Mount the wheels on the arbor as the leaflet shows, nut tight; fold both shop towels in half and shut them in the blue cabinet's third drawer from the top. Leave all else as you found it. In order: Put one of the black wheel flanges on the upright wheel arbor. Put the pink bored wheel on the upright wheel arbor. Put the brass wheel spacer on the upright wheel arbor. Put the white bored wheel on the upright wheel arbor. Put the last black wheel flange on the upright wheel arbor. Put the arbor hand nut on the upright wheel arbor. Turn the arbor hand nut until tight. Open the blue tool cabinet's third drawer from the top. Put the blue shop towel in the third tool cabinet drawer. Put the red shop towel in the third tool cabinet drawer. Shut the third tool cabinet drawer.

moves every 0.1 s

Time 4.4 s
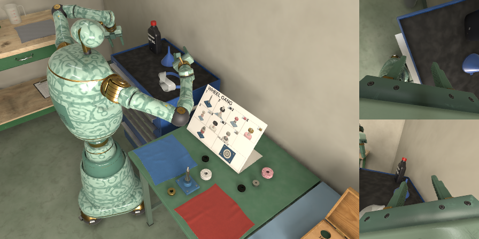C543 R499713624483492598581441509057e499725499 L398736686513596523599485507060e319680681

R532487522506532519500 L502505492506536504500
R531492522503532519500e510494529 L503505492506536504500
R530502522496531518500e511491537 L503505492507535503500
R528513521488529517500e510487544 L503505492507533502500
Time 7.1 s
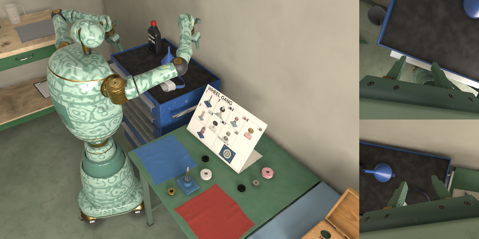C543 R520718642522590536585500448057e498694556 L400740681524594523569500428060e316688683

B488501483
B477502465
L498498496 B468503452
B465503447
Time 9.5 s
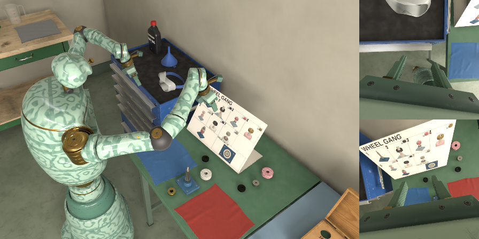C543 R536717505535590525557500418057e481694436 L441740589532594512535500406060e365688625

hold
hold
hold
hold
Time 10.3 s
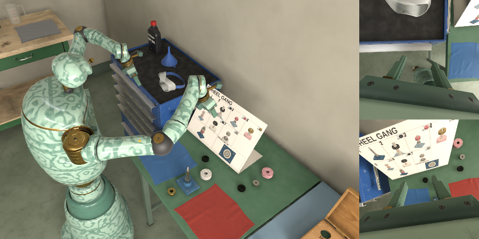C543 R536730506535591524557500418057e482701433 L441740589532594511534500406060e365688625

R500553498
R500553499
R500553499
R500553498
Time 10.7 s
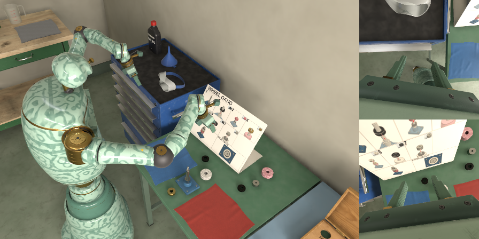C543 R536754505535591524558500418057e482715430 L441740589532594511534500406060e365688625

R500553498
R500553499e496524498
R500552499
R500548499500501500500
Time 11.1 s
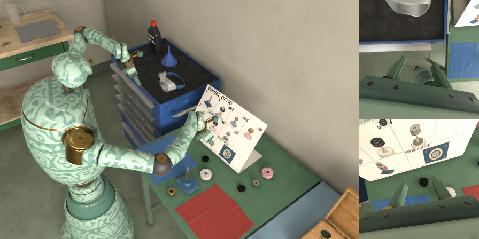C543 R536775505535591524558500418057e480726430 L441740589532594512534500406060e365688625

R499539498
R499527499
R500513500
R500504500
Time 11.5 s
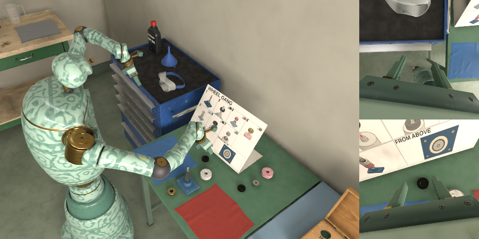C543 R536791504535591524557500418057e479733431 L441740589532594512534500406060e365688625

hold
hold
R499511498501500500500
R498523496
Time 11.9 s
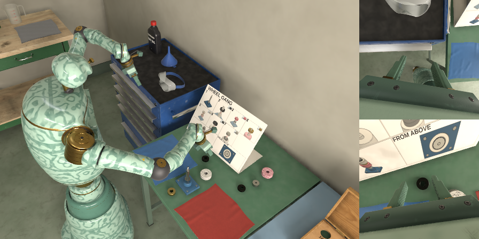C543 R536794504535591525557500418057e478734431 L441740589532594512534500406060e365688625

R498528496
R499527497
R499524498
R499518499
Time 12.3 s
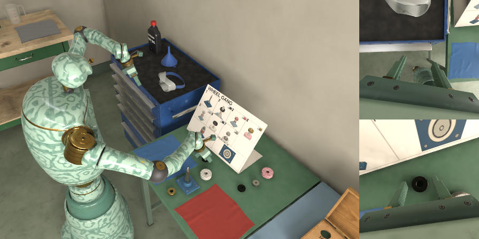C543 R535806503534591525557500418057e476740432 L441740589532594512534500406060e365688625

R499509499
hold
hold
R500499500500500500469
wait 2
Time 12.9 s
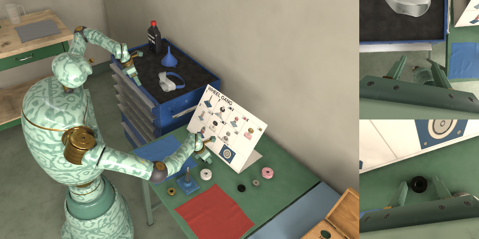C543 R535807502535591525557500418057e476741432 L441740589532594512534500406060e365688625

hold
R499500500
hold
hold
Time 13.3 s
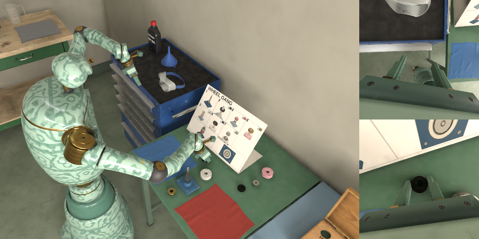C543 R535807503535591525557500418038e476741432 L441740589532594512534500406060e365688625

hold
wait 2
R499486498500501500500
R496473495500503501500
R487466486499510503500
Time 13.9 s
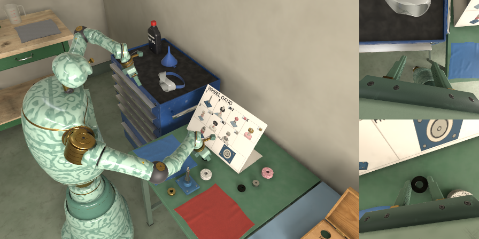C543 R535802502535591524556501417038e477738430 L442740589532594512534500406060e365688625

R478464476498518504500
R474464472498522504500
R472465473498523504500e502476478
R471465474497524503500
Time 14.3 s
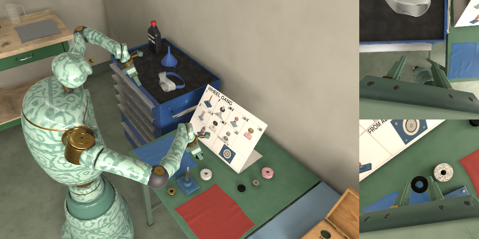C543 R524786490536593511528501404038e477730418 L442740589532594511534500406060e365688625

R471465473497525502500
R471466471498526501500
R472469468499526499500
R476474463499526498500
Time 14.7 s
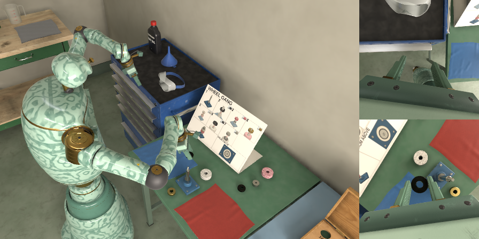C543 R511772478537593495489499401038e477719410 L442740589532594511534500406060e365688625

R480480461499526497500
R485487466499521497500
R491493475499514498500
R496497486499508499500
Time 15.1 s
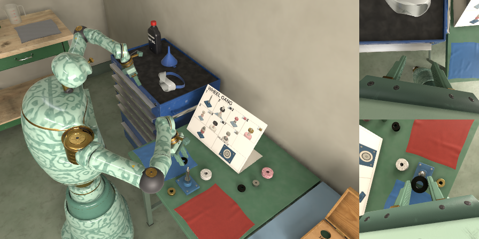C543 R504766464538591483460500408038e474712402 L441740589532594512534500406060e365688625

hold
hold
hold
R506501498
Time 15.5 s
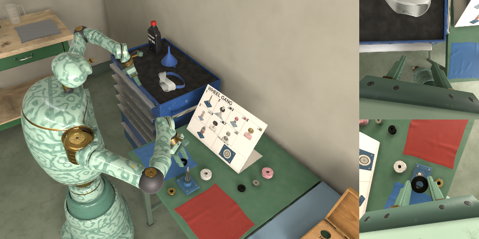C543 R504766462538591482457500409038e474712402 L441740589532594512534500406060e365688625

R513504496
R514504495
R511504496
R505510498
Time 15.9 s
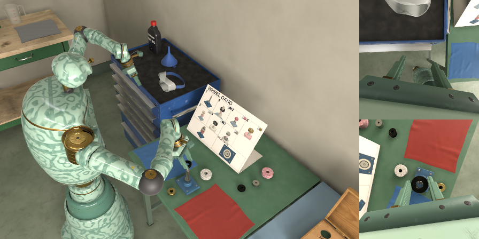C543 R510768461538591482457499410038e474714401 L442740589532594512534500406060e365687625

R501517500
R500520501
R500521500
R499522500
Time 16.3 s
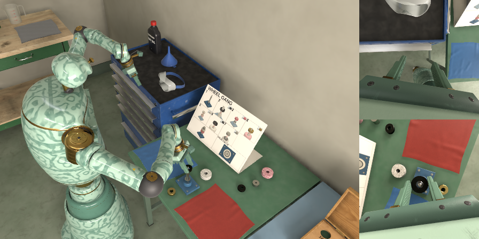C543 R510776461538591481457499410038e474718402 L441740589532594512534500406060e365687625

R499524500
R500528500
R500529500
R500526500
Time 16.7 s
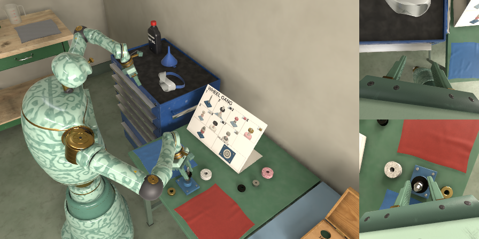C543 R510789461538591481457499409038e473725403 L441740589532594512534500406060e365687625

R500521500501500500516
R500512500
hold
hold
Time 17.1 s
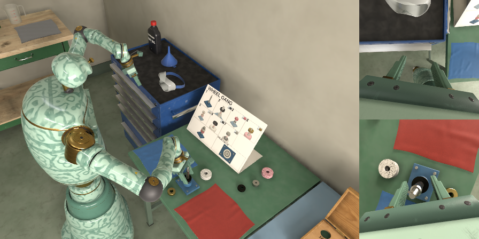C543 R510795461538591482457500409054e472728403 L441740589532594512534500406060e365687625

hold
hold
R498487500
R497472501
R496460502
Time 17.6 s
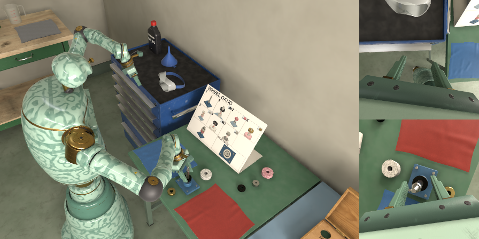C543 R510789461538591482457500409054e473725402 L442740589532594512534500406060e365687625

R496455502
R499454500499499500500
R507459498499498500522
R522482495500495501500
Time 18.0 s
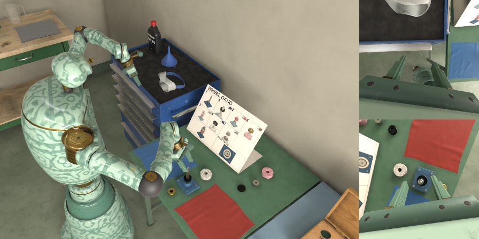C543 R510770461539590483459500409059e474716401 L441740589532594512534500406060e365687625

R536508491500492501500
R543520488500491500500
R544521488501491500500
R543520489501491499500
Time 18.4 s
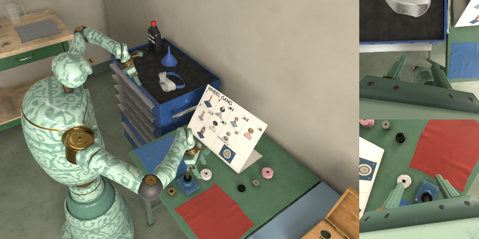C543 R525775457539591487469499405076e473721400 L442740589532594512534500406060e365688625

R543520489500490499500
R543521488500490499500e503508509
R543521488500491498500
R542519489500491498500
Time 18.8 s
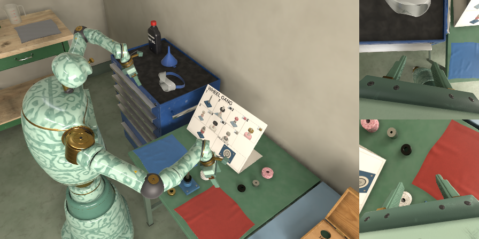C543 R547785452540591493485499401076e474725405 L441740589532594512534500406060e365688625

R538519490501491498500
R530515492501493498500
R521510494500496498500
R511505497
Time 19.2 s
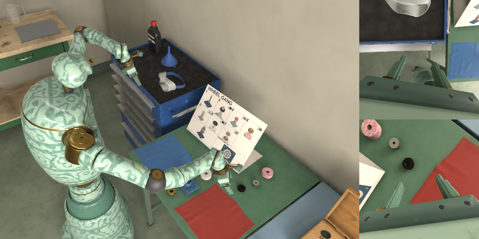C543 R560792448541591498495500400076e476729414 L442740589532594512534500406060e365688625

R503502499500499499500
hold
hold
hold
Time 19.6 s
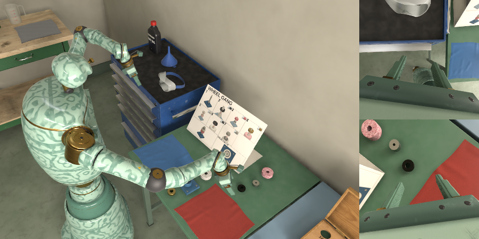C543 R561792448542591498496500400076e477729414 L441740589532594512534500406060e365688625

B500497502
B499492506
B498487510
B498482514
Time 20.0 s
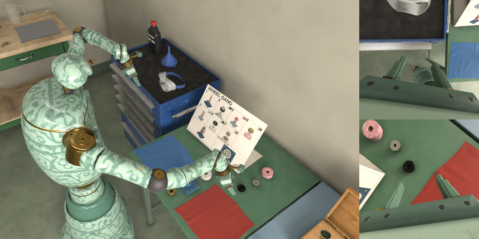C543 R563792448542591499497500400076e479729413 L440740587531594512536500407060e363688622

B497477518
B497472521
B496467525
B496463529
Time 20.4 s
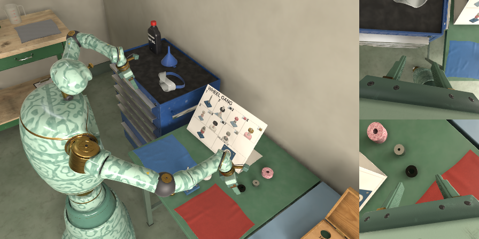C543 R568792449542591502504500400076e486729408 L437740580531594514542500409060e358688609

B496459532
B495456534
B495452537
B495449539
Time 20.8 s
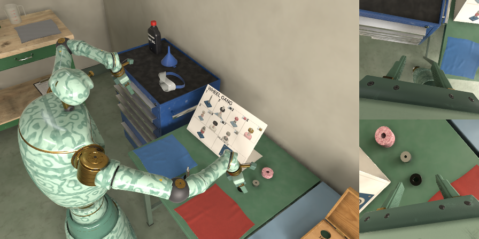C543 R576792451542591506514500401076e499729402 L432740568529594517551500414060e350688589

B495447541
B495445542
B495444543
B494444543
